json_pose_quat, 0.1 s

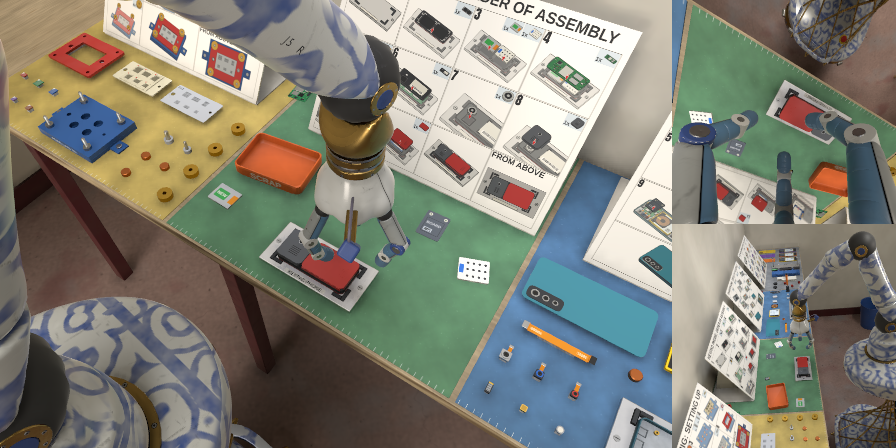R 429 -45 107, 0 0 -100, -9 100 0, 59, tips 0 -41 146, 31 18 146, -31 18 146. Base. Camera 141 -272 647, 44 39 -81, 65 -76 -1
{"arm": {"position": [0.429, -0.045, 0.107], "rotation": [0.001, -0.047, 0.999, 0.000], "gripper": 0.059, "thumb": [0.000, -0.041, 0.146], "index": [0.031, 0.018, 0.146], "middle": [-0.031, 0.018, 0.146]}, "base": [0.000, 0.000, 0.000]}

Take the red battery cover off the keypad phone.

{"arm": {"position": [0.438, -0.029, 0.095], "rotation": [0.001, -0.051, 0.999, 0.000], "gripper": 0.064, "thumb": [0.000, -0.039, 0.146], "index": [0.034, 0.020, 0.147], "middle": [-0.034, 0.020, 0.147]}}
